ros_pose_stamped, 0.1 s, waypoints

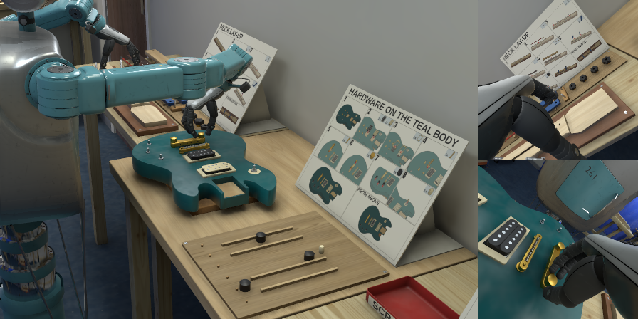R 503 -56 945, 0 0 -100, -96 28 0, 23, tips 15 28 124, 24 65 125, 6 66 125. L 420 319 1048, 0 0 -100, -100 0 0, 96, tips 15 12 123, 21 -106 124, 4 -106 125. Base. Camera -294 -1509 1612, 49 77 -41, 85 -53 1
right_pose: {position: {x: 0.5027, y: -0.0560, z: 0.9454}, orientation: {x: -0.602, y: 0.799, z: 0.001, w: 0.001}}
right_gripper: {position: 0.0226}
right_thumb: {thumb_x: 0.0149, thumb_y: 0.0278, thumb_z: 0.1243}
right_index: {index_x: 0.0239, index_y: 0.0653, index_z: 0.1253}
right_middle: {middle_x: 0.0063, middle_y: 0.0655, middle_z: 0.1253}
left_pose: {position: {x: 0.4204, y: 0.3190, z: 1.0483}, orientation: {x: -0.707, y: 0.707, z: -0.002, w: 0.001}}
left_gripper: {position: 0.0960}
left_thumb: {thumb_x: 0.0152, thumb_y: 0.0120, thumb_z: 0.1231}
left_index: {index_x: 0.0212, index_y: -0.1057, index_z: 0.1242}
left_middle: {middle_x: 0.0041, middle_y: -0.1062, middle_z: 0.1253}
base: {forward: 0.0000, left: 0.0000, turn_left: 0.000}

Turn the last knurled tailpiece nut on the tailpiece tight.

right_pose: {position: {x: 0.5038, y: -0.0578, z: 0.9466}, orientation: {x: -0.599, y: 0.801, z: -0.007, w: 0.001}}
right_gripper: {position: 0.0225}
right_thumb: {thumb_x: 0.0150, thumb_y: 0.0276, thumb_z: 0.1243}
right_index: {index_x: 0.0239, index_y: 0.0646, index_z: 0.1253}
right_middle: {middle_x: 0.0063, middle_y: 0.0662, middle_z: 0.1253}
left_pose: {position: {x: 0.4203, y: 0.3182, z: 1.0486}, orientation: {x: -0.707, y: 0.707, z: 0.000, w: 0.000}}
base: {forward: 0.0002, left: -0.0001, turn_left: 0.000}
